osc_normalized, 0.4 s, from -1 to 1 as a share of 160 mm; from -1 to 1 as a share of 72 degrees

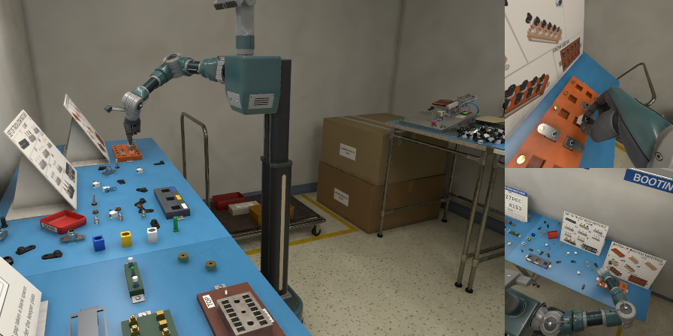R 474 -403 964, 1 1 -100, -1 -100 -1, 4, tips 15 33 124, 16 59 125, 7 45 62, -10 43 56, -22 42 51. Base. Camera 652 1424 1389, -39 -87 -30, -92 40 1

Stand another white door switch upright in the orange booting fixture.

[0.000, -0.008, -0.047, 0.000, 0.000, 0.000, 1.00, 0.000, 0.000, 0.000, 0.000, 0.000, 0.000, 0.000, 0.000, 0.000, 0.000, 0.000, 0.000, 0.000, 0.000, 0.000, 0.000, 0.000, 0.000]
